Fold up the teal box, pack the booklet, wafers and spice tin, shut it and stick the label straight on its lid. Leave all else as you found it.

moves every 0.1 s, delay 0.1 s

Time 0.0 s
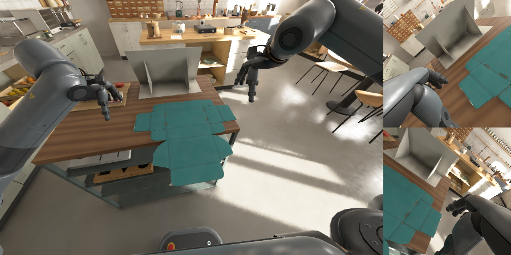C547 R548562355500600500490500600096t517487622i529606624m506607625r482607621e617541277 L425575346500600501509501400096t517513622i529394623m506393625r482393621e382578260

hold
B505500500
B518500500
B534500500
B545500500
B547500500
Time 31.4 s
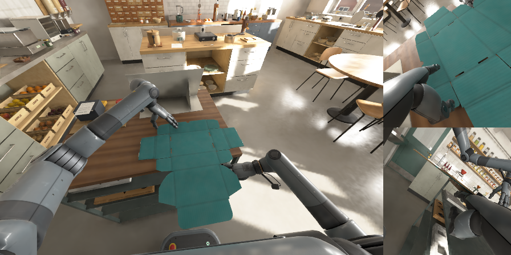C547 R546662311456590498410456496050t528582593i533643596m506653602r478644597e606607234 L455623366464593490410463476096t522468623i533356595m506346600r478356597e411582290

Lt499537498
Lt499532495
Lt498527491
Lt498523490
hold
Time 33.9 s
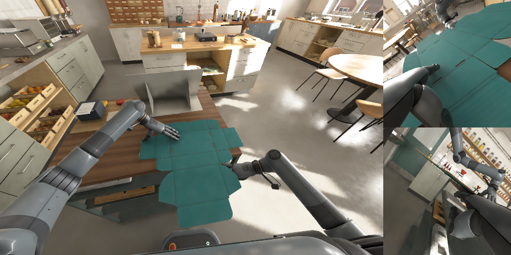C547 R546662312456590498411456496050t528582593i533643596m506653602r478644597e605607235 L456640357495599491400495494096t520534611i534356595m506345599r478356597e406593280

Lt499496503m500498497r500500501
L497518498t500495504m500496494
Lt500494505m500496494r500502503
Lt500493505m500496494r500502503
Lt500493505m500497495r500501500
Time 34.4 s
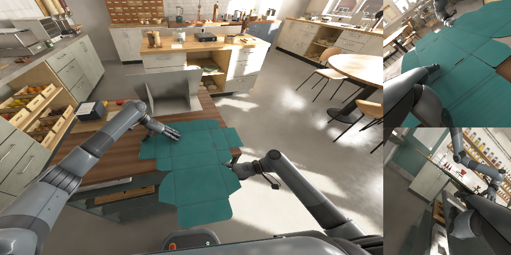C547 R546662312456590498411456496050t528582593i533643596m506653602r478644597e605607235 L455640357492599491401491495096t520532613i534356595m506340592r478352593e406593281

Lm500499498r500499498
R499497503 L500518498
R499489504500499500500
R499480505500498499500 Lt499500500i500498497m500505507r500500501
R499472506500497498500 Lt500498501i501496494m500506509r500499499
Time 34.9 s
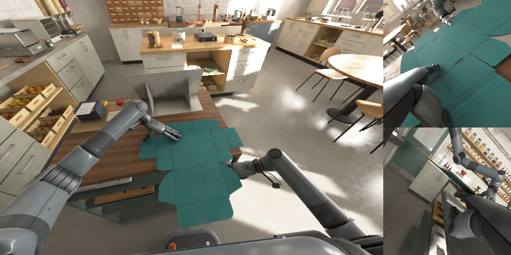C547 R546657312456590498410456494050t528582593i533643596m506653602r478644597e607606235 L455640357491599491401490495096t520532612i534355595m506340592r478351591e406593281

R498467506499497498500 Lt500497502m500507510r500499499
R497465503499497498500r500502498 L498518498i501496494m500508510r500502502
R498465502500498497500 Lt500496503i500500499m500510513r500502503
R499464502501499495500r500504496 Li500502502
R500463506501499493500r499505494
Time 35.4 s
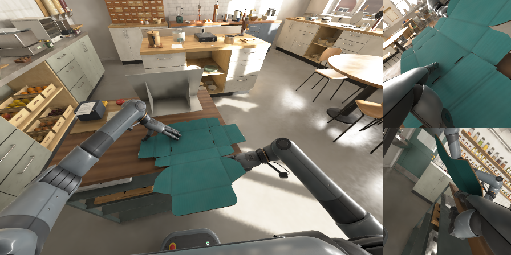C547 R546640312462593495408462492050t528582593i533643596m506653602r478643598e612600237 L456640357494599491400494495096t520534610i534354592m506340592r478351591e406593281

R501461511500499490500r499505493 Lt500497503i500499499m500510512r500502503
R501462517499500488500e514479525 L497519499i501496494m500510513r500502502
R500466523499500487500r500504494 L497517499t500495504i501496494m500511513r500501501
R499473528499500487500 L497518498t499494504i500500499r500501500
R498481531498501486500 Lt500493505i500502502r500498497
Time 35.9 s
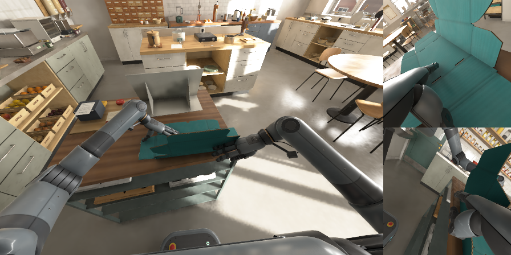C547 R547621320484599495402483491050t528582593i533643596m506653602r478646596e617590251 L456640357493599491400492495096t521534611i534353591m506341594r478351591e406593281

R497491531498501486500 L497519498r500497495
R498499530497501486500r500504494
R498507527496502486500 Lt500496503i500496495m500508511r500502503
R498511523496502486500r500504494 Lt500494504m500510513r500502502
R498513518496502486500r500504494 Li501496494
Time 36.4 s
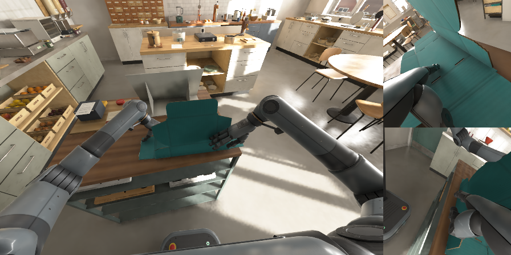C547 R547620334512599489401511493050t528582593i533643596m506653602r478649590e614585271 L456640357492599491400492495096t520534611i534353592m506341593r478351591e406593281

R498513515496503486500r500504494 Lt500493505i500499498
R497512513496503487500 Li500501501r500499499
R496510513497502489500r500498503 Lt500494505r500498497
R496509512498501493500r501494509
R498511511r501491513 Lt500497503i500498497m500507509r500503504
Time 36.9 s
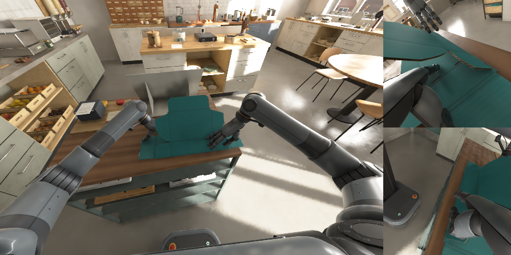C547 R546624339528595484404527495050t528582593i533643596m506653602r477652587e608585281 L455640357492599490401491495096t521533612i533356595m506341593r477350590e406593281

R500513509r501491513 Lt500496503i501496495m500510513
R503516507r501490513
R504517506 Lt500495503i501496494r500501502
R505517505r501491513 Lt500494504i500499499r500500501
R504516504r501491513 L497520499i500501501r500499499
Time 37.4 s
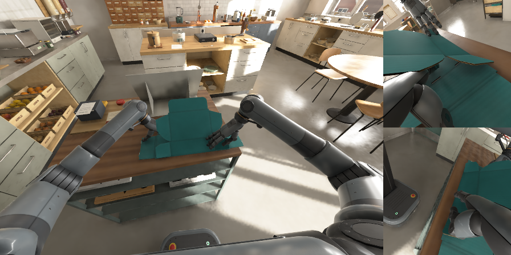C547 R547628341524596487403523494050t528582593i533643596m506653602r477653585e608586281 L456640357493599491400492494096t520534610i534353591m506341593r478350590e406593282

Rr501491513 L497520499
R502511505r501491513 Lt500497503i500503504m500505508r501505507
Lt500498502i500503504m500507510r501506509
Rr501491513 Lt500497502m500509511r501507509
R502510504r501491513 Lt501496503m500509512
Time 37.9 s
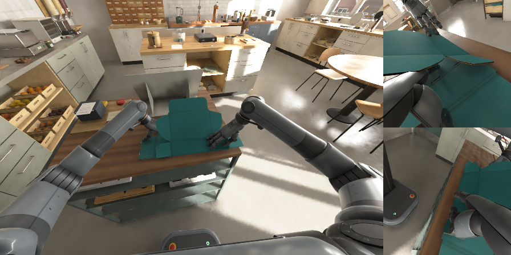C547 R547628341522597488403522493050t528582593i533643596m506653602r477652586e608586280 L456640357493599491400492494096t519534610i533356596m506341594r478352592e406593282

R502507503 Li500501500m500510513r500503505
R501503502r501491513 Li500499498m500511513r500500501
R500498501
R500495499r501491513
R501494497498502497500r501491512 Li500501502m500508510r500504505
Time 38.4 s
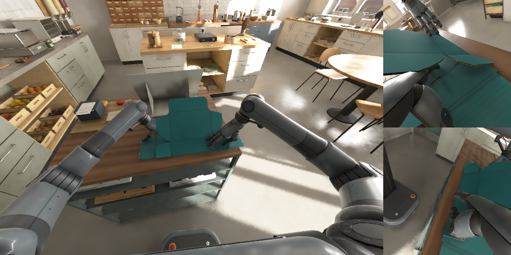C547 R547625339525596486403525494050t528582593i533643596m506653602r478647593e608585280 L456640357493599491400492495096t520535610i534356594m506341594r478351591e406593281

R502496494500501502500r501493508 Lm500511513r501506507
R503501489501500508500r500499501 Lt500494505r501508509
R504505486502499512500r499504495 Lt500493505r501510512
R504509485503498514500r499505495 Lt500492506r501511512
R503511487503498514500r499504495 Lt500491506i500500499
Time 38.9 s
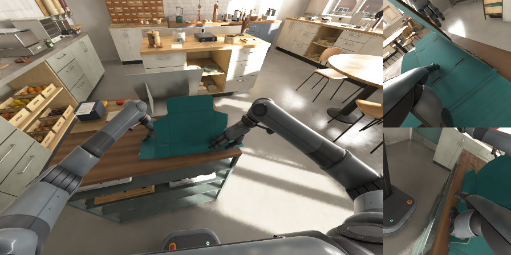C547 R548626332509599490401508493050t528582593i533643596m506653602r478643599e614586268 L456640357493599491400493495096t521534610i533357596m506342594r478352593e406593281

R502512490503499512500r500504495
R500512492502500510500r500504494
R499511493501500509500r500504494
R499511494500499508500r500504494
R500510495500500507500r500504494
